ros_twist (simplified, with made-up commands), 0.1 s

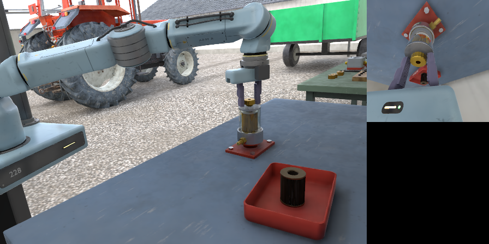R 717 299 139, -1 -1 -100, 75 66 -1, 37. Base. Camera 850 -453 324, -41 86 -30, 91 40 -9

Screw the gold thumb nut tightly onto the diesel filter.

twist: {linear: {x: -0.035, y: 0.013, z: 0.001}, angular: {x: 0.04, y: -0.01, z: 1.88}}
gripper: {position: 0.037}
cmd_vel: {linear: {x: 0.000, y: 0.000}, angular: {z: 0.00}}
